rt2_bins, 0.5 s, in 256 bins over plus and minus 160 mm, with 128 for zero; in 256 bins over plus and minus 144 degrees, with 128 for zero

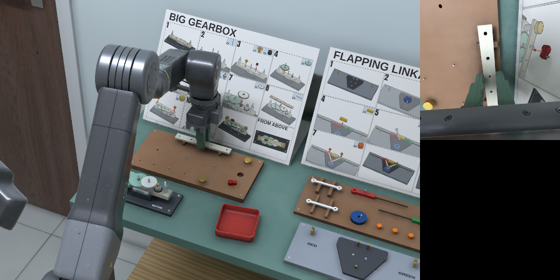R 707 23 38, 0 0 -100, 100 -1 0, 17. Base. Camera -545 -489 1195, 71 28 -65, 38 -92 2

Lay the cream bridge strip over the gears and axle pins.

0 80 145 166 128 128 128 255 128 128 128
